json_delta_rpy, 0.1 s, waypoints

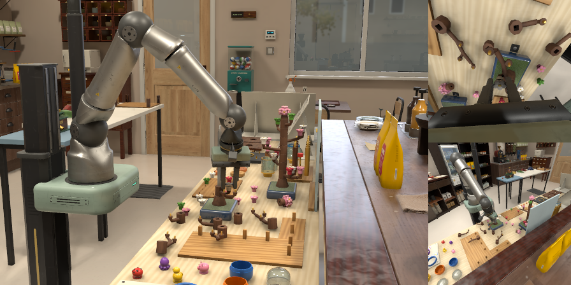R 492 -1 110, -8 26 -96, -95 -31 0, 25. Camera 740 -1423 526, -20 96 -19, 98 20 0

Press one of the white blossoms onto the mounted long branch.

{"arm": {"position": {"x": -0.9, "y": 1.1, "z": 7.0}, "rotation": {"roll": 0.3, "pitch": 0.1, "yaw": 0.7}, "grip": 0.00}}
